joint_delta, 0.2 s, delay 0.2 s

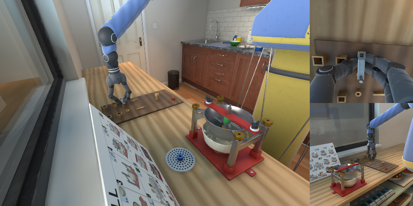R joints 91 49 -124 78 -60 9 -55, 796 -530 42, -5 1 -100, -99 9 5, 13, tips 0 -18 176, 15 17 178, -15 17 178. Torso joints 913. Base. Camera 1030 261 455, -44 -75 -49, -84 54 -6

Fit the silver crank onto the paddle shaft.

R523510506522477499506487t500519492i500486494m500485494 B500500500
